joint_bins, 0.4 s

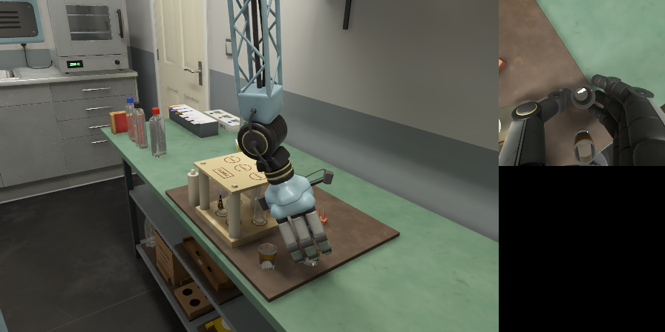R joints 61 73 6 101 21 -21 65, 438 -584 72, 18 -38 -91, -84 -54 6, 35, tips 0 -29 175, 30 25 177, 0 30 179, -30 24 177. Torso joints 853. Base. Camera -187 -835 550, 76 51 -40, 57 -82 2

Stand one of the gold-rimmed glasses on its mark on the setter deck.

124 95 128 154 132 136 125 33 128 128 128 128 128 128 128 128 128 128 128 128 128 128 128 128
